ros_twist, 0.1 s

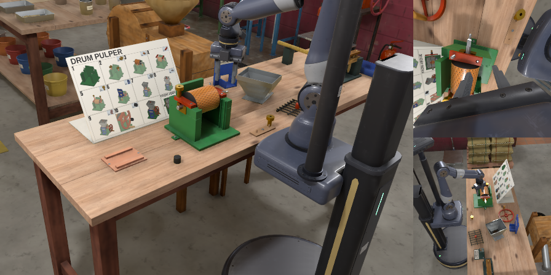R 367 117 208, 0 0 -100, -87 -49 0, 48. Base. Camera -574 1117 775, 61 -60 -51, -68 -74 6

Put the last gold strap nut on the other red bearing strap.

twist: {linear: {x: -0.114, y: -0.183, z: -0.072}, angular: {x: -0.04, y: -0.01, z: 0.59}}
gripper: {position: 0.048}
cmd_vel: {linear: {x: 0.000, y: 0.000}, angular: {z: 0.00}}
